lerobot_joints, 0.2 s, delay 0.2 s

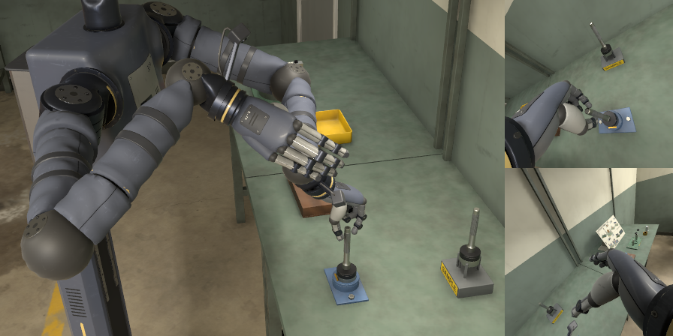R joints 73 70 -45 138 -130 87 -54, 509 -251 506, 63 50 -60, 64 -76 3, 96, tips 15 -12 123, 21 106 124, 4 106 125, -13 107 122, -28 104 102. L joints 68 4 -91 83 36 -104 118, 538 -15 151, 0 0 -100, -75 -66 0, 10, tips 16 -29 124, 15 -66 125, 6 -43 74, -10 -40 66, -22 -39 60. Torso joints 862. Base. Camera 634 -1154 1023, -21 82 -53, 97 22 -5
{"right_j1.pos": 72.9, "right_j2.pos": 70.1, "right_j3.pos": -45.2, "right_j4.pos": 137.5, "right_j5.pos": -130.3, "right_j6.pos": 86.6, "right_j7.pos": -54.3, "right_grip.pos": 100, "right_thumb_x.pos": 14.9, "right_thumb_y.pos": -12.0, "right_thumb_z.pos": 123.1, "right_index_x.pos": 21.1, "right_index_y.pos": 105.7, "right_index_z.pos": 124.2, "right_middle_x.pos": 3.9, "right_middle_y.pos": 106.3, "right_middle_z.pos": 125.3, "right_ring_x.pos": -12.5, "right_ring_y.pos": 106.7, "right_ring_z.pos": 121.6, "right_little_x.pos": -28.2, "right_little_y.pos": 104.4, "right_little_z.pos": 102.2, "left_j1.pos": 68.1, "left_j2.pos": 4.0, "left_j3.pos": -90.6, "left_j4.pos": 82.7, "left_j5.pos": 36.3, "left_j6.pos": -104.1, "left_j7.pos": 118.0, "left_grip.pos": 11, "left_thumb_x.pos": 15.6, "left_thumb_y.pos": -29.2, "left_thumb_z.pos": 124.4, "left_index_x.pos": 14.9, "left_index_y.pos": -65.5, "left_index_z.pos": 125.1, "left_middle_x.pos": 6.0, "left_middle_y.pos": -43.1, "left_middle_z.pos": 73.6, "left_ring_x.pos": -10.0, "left_ring_y.pos": -39.8, "left_ring_z.pos": 65.8, "left_little_x.pos": -21.6, "left_little_y.pos": -38.7, "left_little_z.pos": 59.6, "t1.pos": 862.2, "forward.pos": 0.0, "left.pos": 0.0, "turn_left.pos": 0.0}

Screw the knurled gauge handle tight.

{"right_j1.pos": 72.9, "right_j2.pos": 70.1, "right_j3.pos": -45.2, "right_j4.pos": 137.6, "right_j5.pos": -130.3, "right_j6.pos": 86.6, "right_j7.pos": -54.3, "right_grip.pos": 100, "right_thumb_x.pos": 14.9, "right_thumb_y.pos": -12.0, "right_thumb_z.pos": 123.1, "right_index_x.pos": 21.1, "right_index_y.pos": 105.6, "right_index_z.pos": 124.3, "right_middle_x.pos": 3.9, "right_middle_y.pos": 106.3, "right_middle_z.pos": 125.3, "right_ring_x.pos": -12.6, "right_ring_y.pos": 106.7, "right_ring_z.pos": 121.6, "right_little_x.pos": -28.2, "right_little_y.pos": 104.3, "right_little_z.pos": 102.2, "left_j1.pos": 68.1, "left_j2.pos": 4.0, "left_j3.pos": -90.7, "left_j4.pos": 82.8, "left_j5.pos": 36.3, "left_j6.pos": -104.2, "left_j7.pos": 118.1, "left_grip.pos": 4, "left_thumb_x.pos": 14.6, "left_thumb_y.pos": -34.2, "left_thumb_z.pos": 124.3, "left_index_x.pos": 14.9, "left_index_y.pos": -61.5, "left_index_z.pos": 125.1, "left_middle_x.pos": 5.9, "left_middle_y.pos": -43.3, "left_middle_z.pos": 73.9, "left_ring_x.pos": -10.0, "left_ring_y.pos": -39.9, "left_ring_z.pos": 65.9, "left_little_x.pos": -21.0, "left_little_y.pos": -38.7, "left_little_z.pos": 59.1, "t1.pos": 862.2, "forward.pos": 0.0, "left.pos": 0.0, "turn_left.pos": 0.0}
